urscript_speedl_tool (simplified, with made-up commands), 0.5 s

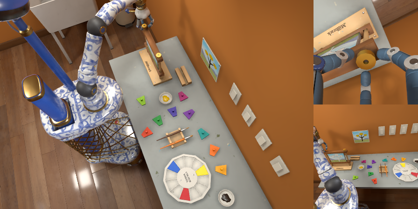R -175 1194 1126, 0 100 -1, 60 1 80, 41, tips 0 -29 146, 25 14 147, -25 14 147. Base. Camera 2285, -7 90 43, 100 8 0

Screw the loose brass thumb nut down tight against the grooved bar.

speedl(in_tool([0.000, 0.000, 0.001, -0.01, 0.00, -2.08]), a=5)
rq_move(181)
set_thumb([0.000, 0.000, 0.000])
set_index([0.000, 0.000, 0.000])
set_middle([0.000, 0.000, 0.000])
set_base([0.000, 0.000, 0.000])
